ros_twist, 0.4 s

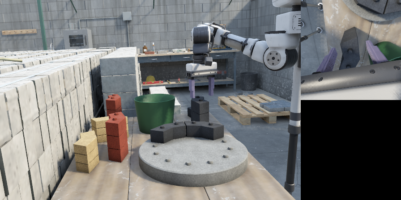R 563 163 169, 0 1 -100, 86 51 0, 72. Base. Camera 558 1240 389, 19 -96 -22, -98 -18 -5

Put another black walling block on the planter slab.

twist: {linear: {x: 0.008, y: -0.039, z: 0.000}, angular: {x: 0.01, y: 0.00, z: -0.13}}
gripper: {position: 0.072}
cmd_vel: {linear: {x: 0.000, y: 0.000}, angular: {z: 0.000}}
